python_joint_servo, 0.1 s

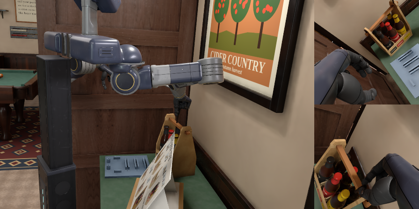R joints 34 98 -107 105 55 -42 71, 506 -26 370, 4 16 -99, 92 39 10, 0, tips 15 36 124, 16 56 126, 6 45 64, -10 42 58, -22 41 52. L joints 106 57 -55 121 92 -101 -23, 303 362 443, 0 -1 -100, -87 50 0, 31, tips 15 -24 125, 24 -70 125, 7 -70 125, -10 -40 66, -22 -39 59. Torso joints 790. Base. Camera -406 -1053 788, 58 77 -27, 81 -59 6
right.servo_j([0.592, 1.705, -1.862, 1.830, 0.953, -0.734, 1.235])
right.gripper.move(0.000)
right.move_thumb(0.015, 0.036, 0.124)
right.move_index(0.016, 0.056, 0.126)
right.move_middle(0.006, 0.045, 0.064)
right.move_ring(-0.010, 0.042, 0.058)
right.move_little(-0.022, 0.041, 0.052)
left.servo_j([1.849, 0.998, -0.960, 2.110, 1.609, -1.755, -0.401])
left.gripper.move(0.031)
left.move_thumb(0.015, -0.024, 0.125)
left.move_index(0.024, -0.070, 0.125)
left.move_middle(0.007, -0.070, 0.125)
left.move_ring(-0.010, -0.040, 0.066)
left.move_little(-0.022, -0.039, 0.059)
torso.move(0.790)
base.move(0.000, 0.000, 0.000)

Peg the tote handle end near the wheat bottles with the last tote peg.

right.servo_j([0.688, 1.734, -1.907, 1.759, 1.113, -0.574, 1.009])
right.move_thumb(0.016, 0.045, 0.122)
right.move_index(0.017, 0.047, 0.123)
right.move_little(-0.021, 0.041, 0.053)
left.servo_j([1.850, 0.996, -0.962, 2.110, 1.606, -1.755, -0.404])
left.move_middle(0.007, -0.069, 0.125)
left.move_little(-0.021, -0.039, 0.059)
